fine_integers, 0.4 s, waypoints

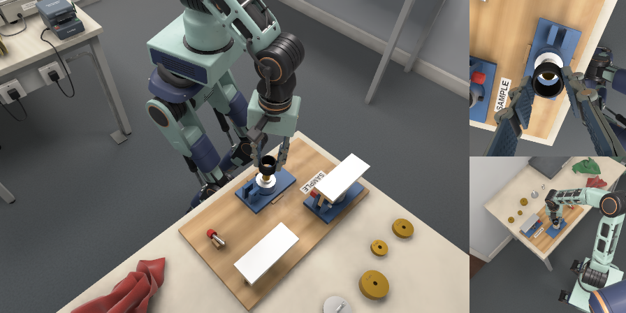R 365 -273 140, 1 0 -100, -97 -26 -1, 39. Camera 535 -726 777, -30 53 -79, 87 50 0
36456,-27308,14017,-24891,19103,-188,3854

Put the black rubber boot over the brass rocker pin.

36392,-27235,12893,-24845,19151,-150,0
